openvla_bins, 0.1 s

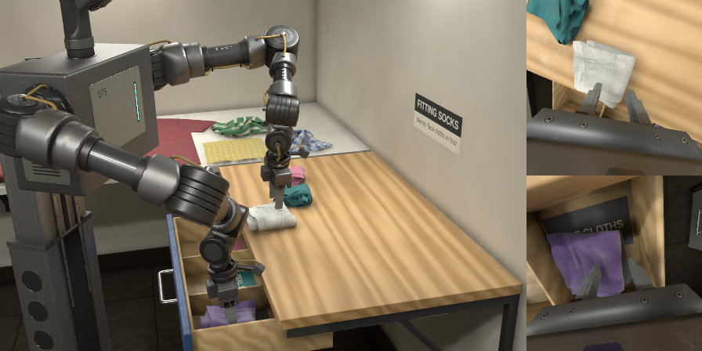R -78 348 1500, 12 91 39, 20 36 -91, 50. L 36 68 1769, -3 83 56, 29 54 -79, 44. Base. Camera 1608, -3 -93 -37

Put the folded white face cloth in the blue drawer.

128 123 126 128 128 128 115 128 128 128 128 128 128 103 128 128 128
